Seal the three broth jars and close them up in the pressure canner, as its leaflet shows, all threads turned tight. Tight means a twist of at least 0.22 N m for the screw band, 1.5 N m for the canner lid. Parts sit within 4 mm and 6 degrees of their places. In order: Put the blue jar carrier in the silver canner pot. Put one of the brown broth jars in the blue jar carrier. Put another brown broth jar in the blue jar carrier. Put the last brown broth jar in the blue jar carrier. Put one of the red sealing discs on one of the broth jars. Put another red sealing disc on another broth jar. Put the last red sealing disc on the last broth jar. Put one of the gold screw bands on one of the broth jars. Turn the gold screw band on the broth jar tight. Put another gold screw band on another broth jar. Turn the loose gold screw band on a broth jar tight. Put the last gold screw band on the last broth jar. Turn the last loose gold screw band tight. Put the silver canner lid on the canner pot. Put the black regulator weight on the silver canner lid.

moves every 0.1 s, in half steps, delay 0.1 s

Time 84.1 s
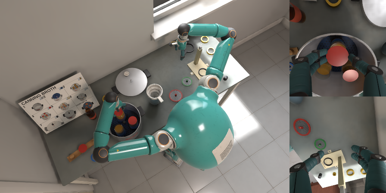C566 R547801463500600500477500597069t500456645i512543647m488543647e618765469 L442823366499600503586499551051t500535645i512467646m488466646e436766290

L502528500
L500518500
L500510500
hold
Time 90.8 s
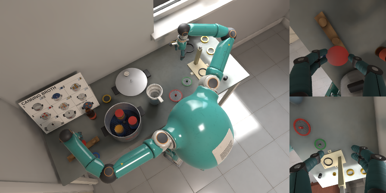C566 R547801463500600500477500597069t500456645i512543646m488543647e618765469 L389821315499600500496500600051t500535645i512467647m488466647e446771266

L594442544500444498500
L602454546500434498500
L606464548500432498500
L608476550500430496500
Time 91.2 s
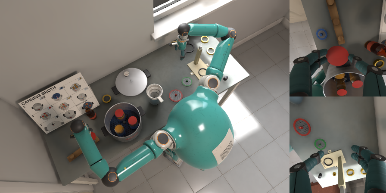C566 R547801463500600500477500597069t500456645i512543646m488543647e618765469 L407810323499600500462499593051t500535645i512467647m488466647e448770263

L608484552500432496500
L606496550500434498500
L598508548500440498500
L574530536502462496500
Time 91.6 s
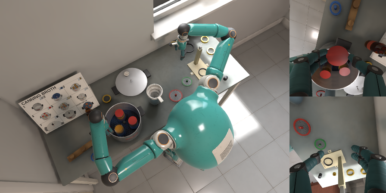C566 R547801463500600500477500597069t500456645i512543647m488543647e618765469 L433806335498600500419499558051t500535645i512467647m488466647e447768266

L550550524
L526556512
L508550506500500498500
L500530502
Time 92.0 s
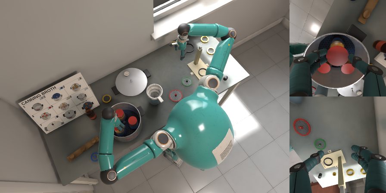C566 R547801463500600500477500597069t500456645i512543646m488543647e618765469 L442815339499600500413500549051t500535645i512467647m488466647e446769266

hold
hold
hold
hold
L500516500
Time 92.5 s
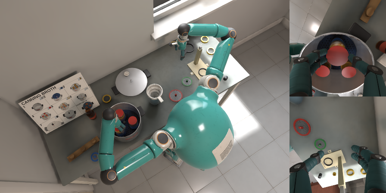C566 R547801463500600500477500597069t500456645i512543647m488543647e618765469 L442818339500600500413500549051t500535645i512467647m488466647e447769266

L502532502
L502536502
L500532502
L500526500
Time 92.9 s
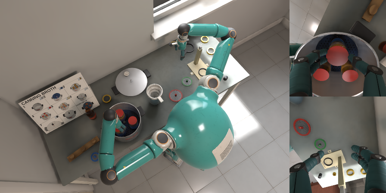C566 R547801463500600500477500597069t500456645i512543646m488543647e618765469 L442823340500600500413500549051t500535645i512467647m488466647e446770266

L500518500
L502510500
hold
hold
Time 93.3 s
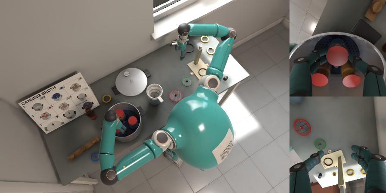C566 R547801463500600500477500597069t500456645i512543647m488543647e618765469 L442827340500600500413500549051t500535645i512467647m488466646e446770265

hold
L500498500t500497500i500502500m500502500
Lt500501500i500501500m500501500
Lt500502500i500498500m500498500
L500496500t500503500i500497500m500497500
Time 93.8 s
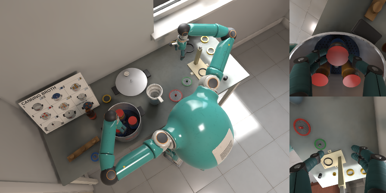C566 R547801463500600500477500597069t500456645i512543647m488543647e618765469 L442827340500600500413500549053t500536645i512467647m488466647e446770265

L500478500t500503500i500496500m500496500
L500456500t500507500i500492500m500492500
L500428500t500509500i500490500m500490500
L498406504m500492500
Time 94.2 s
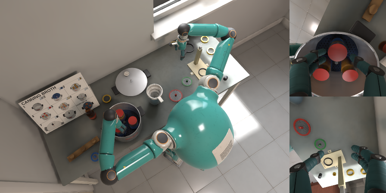C566 R547801463500600500477500597069t500456645i512543647m488543647e618765469 L442820340500600500413500549063t500541645i512461647m488460647e446770265

L492400520
L482408542
L468434570500504500500e462478586
L458462594500506500500i500499500e462478600
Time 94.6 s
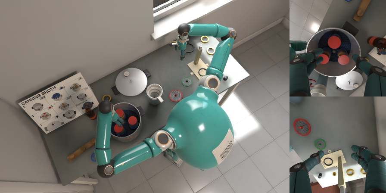C566 R547801463500600500477500597069t500456645i512543647m488543647e618765469 L438799349500600501413500550075t500547645i512455647m488454647e440765278

L452488608500508500500e466484608
L450506614500508500500
L448522614500508502500
L450534612500508502500
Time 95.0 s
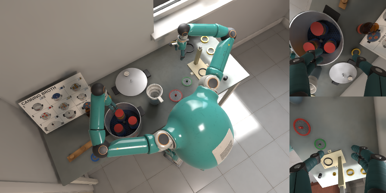C566 R547801463500600500477500597069t500456645i512543647m488543647e618765469 L427799372501600500416501555075t500547645i512454647m488454647e434764302

L452548606502508502500
L454560600502508502500
L458578588
L466594576502502500500
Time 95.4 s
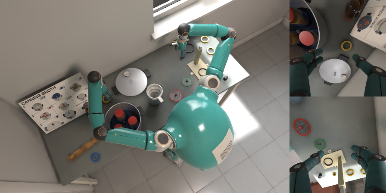C566 R547801463500600500477500597069t500456645i512543647m488543647e618765469 L419809392500600500419501559075t500547645i512454647m488454647e433767319

L474604554e498538542
L482604534e496538524
L490586518e494538510
L496562506
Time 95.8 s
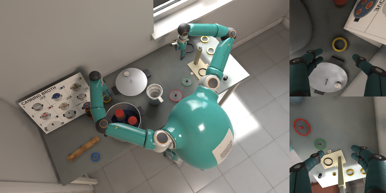C566 R547801463500600500477500597069t500456645i512543647m488543647e618765469 L414830402501600500420501560075t500547645i512454647m488454647e432776330

L500534500
hold
hold
hold
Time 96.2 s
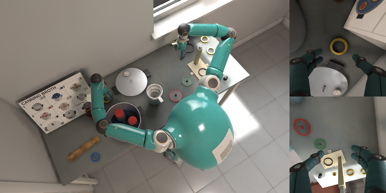C566 R547801463500600500477500597069t500456645i512543647m488543647e618765469 L414836402500600500420500560075t500547645i512454647m488454647e432780330

hold
L496520500
L492540498
L490556496
L490560496
